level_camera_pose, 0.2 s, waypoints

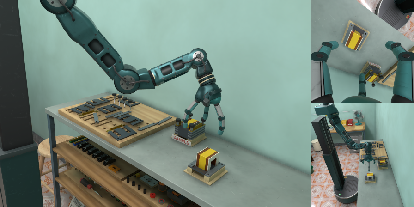R 204 464 1008, -4 100 2, -71 -4 70, 129, tips 0 -73 153, 63 36 153, -63 36 153. Base. Camera 665, 2 36 93, 100 -5 0
R551616502496600502429496570129t500500500i500500500m500500500 B500500500

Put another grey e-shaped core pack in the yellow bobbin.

R540620510494600503432494573115t500503500i491495499m509495499
